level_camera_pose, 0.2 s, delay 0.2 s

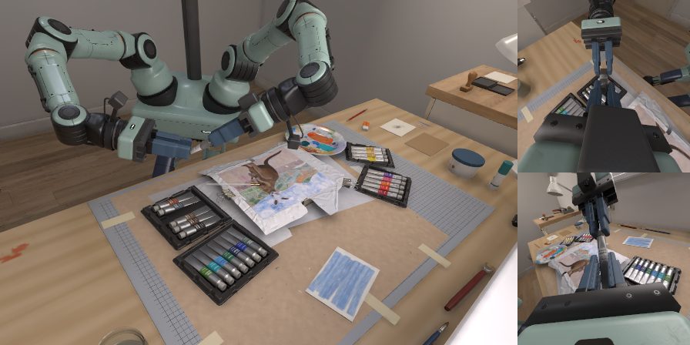R -119 384 593, 99 16 1, 1 0 -100, 18. L -51 351 594, -81 59 -1, 14 20 97, 12. Camera 561, 6 59 81, 100 -10 0
R470596398599516501501500400018 L487588398419559499514520597012

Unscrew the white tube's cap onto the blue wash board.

R470596398599516501501500400015 L487588398419559500462448577000
